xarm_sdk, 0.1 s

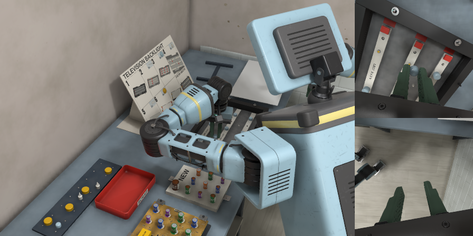R 439 -262 143, 1 0 -100, 85 -52 1, 36. L 459 163 74, 0 0 -100, 62 78 0, 16. Base. Camera -577 804 1025, 74 -34 -59, -42 -91 1
right.set_servo_cartesian([439.4, -261.8, 143.1, 179.4, 0.0, 58.5])
right.set_gripper_position(277)
left.set_servo_cartesian([458.5, 163.2, 74.1, -179.9, 0.0, 141.3])
left.set_gripper_position(120)
base.move(0.0, 0.0, 0.0)

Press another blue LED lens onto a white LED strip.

right.set_servo_cartesian([439.3, -261.5, 142.9, 179.4, 0.0, 58.5])
left.set_servo_cartesian([460.8, 149.0, 59.1, -179.8, 0.3, 141.3])
left.set_gripper_position(4)
